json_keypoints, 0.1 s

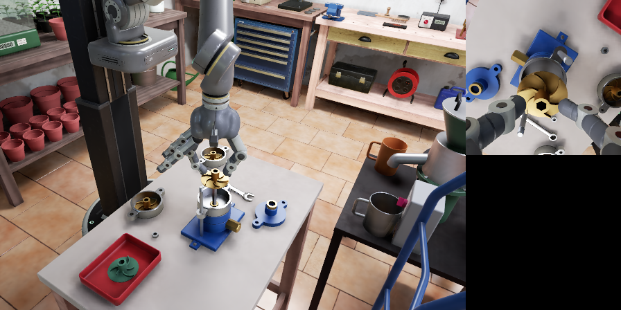R 589 -358 203, 0 0 -100, -92 -39 0, 38, tips 0 -33 176, 30 125 157, 0 28 178, -30 125 157. Camera 889 -948 713, -32 75 -58, 90 42 5
{"arm": {"points": [588.2, -357.5, 323.3, 615.4, -346.3, 203.4, 561.8, -368.8, 203.2], "thumb": [0.0, -33.0, 175.8], "index": [30.3, 124.7, 157.0], "middle": [0.0, 28.4, 177.7], "ring": [-30.3, 125.0, 156.8]}}

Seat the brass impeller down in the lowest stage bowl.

{"arm": {"points": [588.2, -357.5, 323.4, 606.7, -349.9, 203.4, 570.5, -365.2, 203.3], "thumb": [0.0, -25.4, 174.9], "index": [30.3, 123.9, 158.0], "middle": [0.0, 20.6, 176.2], "ring": [-30.3, 122.7, 158.8]}}
